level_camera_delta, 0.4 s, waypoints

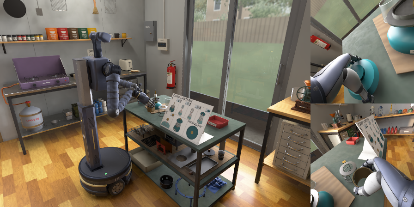R -45 631 1710, 52 72 46, 66 0 -75, 64, tips 15 7 124, 21 85 125, 3 88 126, -13 86 122, -27 83 109. L -143 738 2057, 0 100 0, -78 0 -63, 96, tips 15 21 118, 21 -109 123, 4 -110 124, -12 -106 121, -28 -103 103. Base. Camera 1503, 0 35 94, 100 1 0

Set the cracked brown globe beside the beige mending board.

R500507500501500500486t500512500i500494500m500496500r500497500 L500499500t498494502i499502500m501505501r501503501 B500500500
